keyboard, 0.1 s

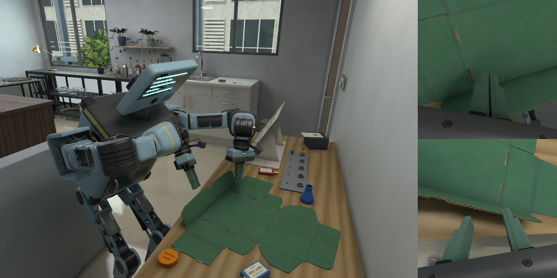R -39 511 859, 38 83 -39, -15 -37 -92, 40. L 129 520 936, -6 98 -18, -85 -14 -50, 0. Base. Camera 614, 1 35 94, 100 -2 0

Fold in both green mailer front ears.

R> a5 r2 s11 i3 e7 l2 L> a3 r2 w14 k1 q8 z21
